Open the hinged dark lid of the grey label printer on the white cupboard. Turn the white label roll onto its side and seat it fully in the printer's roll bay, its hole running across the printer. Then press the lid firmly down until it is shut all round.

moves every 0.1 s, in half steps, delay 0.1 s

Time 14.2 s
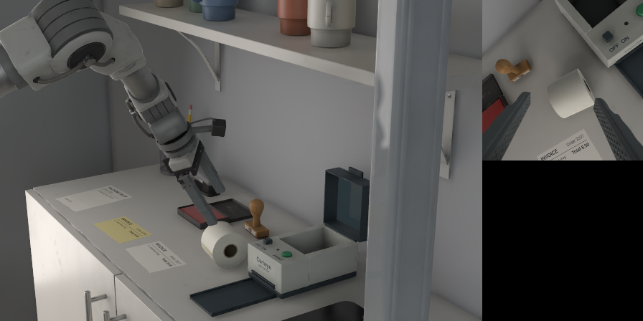C518 R488637600547585526497531405080e443537514

R500516503474462454500
R500514503475464457500e493508530
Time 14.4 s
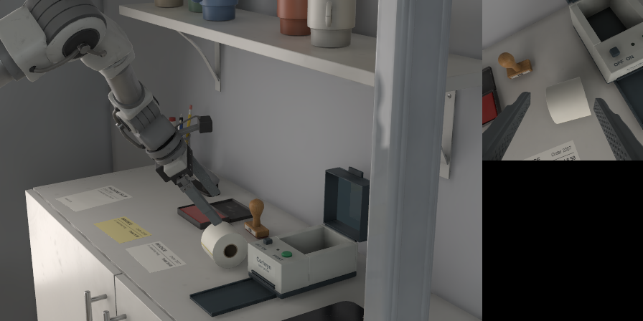C518 R488638600557578526516520403080e440536518

R500514500480468463500e500512520
R500510500487478473500
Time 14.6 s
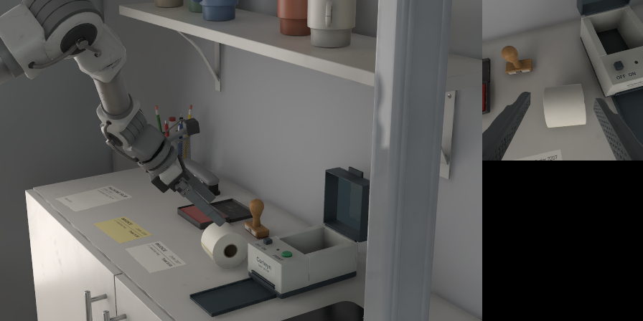C518 R488640601565571527531508405080e440538521

R500504503493488485500
R502502501496496495500
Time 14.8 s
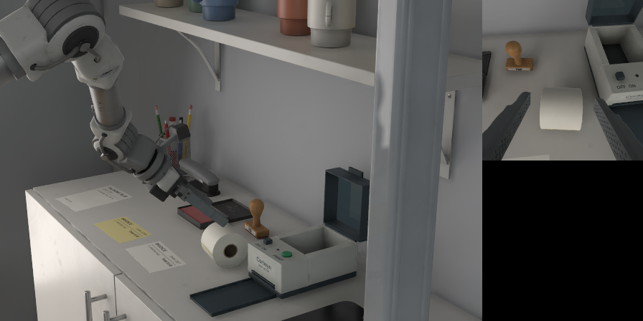C518 R488641601569566529538502407080e440538522

R500500500498498499500
hold
